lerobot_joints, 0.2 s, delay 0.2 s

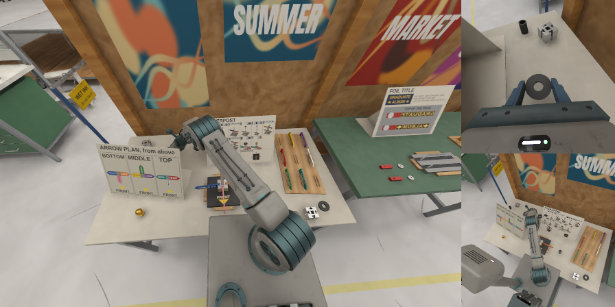R joints -35 71 -4 68 -93 -31 -115, 629 495 73, 19 69 -70, 96 -27 -1, 53. Torso joints 590. Base. Camera -3 146 833, 60 -3 -80, -6 -100 0
{"j1.pos": -35.0, "j2.pos": 70.9, "j3.pos": -4.0, "j4.pos": 68.4, "j5.pos": -92.7, "j6.pos": -31.3, "j7.pos": -115.0, "grip.pos": 48, "t1.pos": 590.0, "forward.pos": 0.0, "left.pos": 0.0, "turn_left.pos": 0.0}

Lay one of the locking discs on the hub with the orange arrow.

{"j1.pos": -33.4, "j2.pos": 59.2, "j3.pos": -9.4, "j4.pos": 73.8, "j5.pos": -100.8, "j6.pos": -38.3, "j7.pos": -105.6, "grip.pos": 39, "t1.pos": 590.0, "forward.pos": 0.0, "left.pos": 0.0, "turn_left.pos": 0.0}
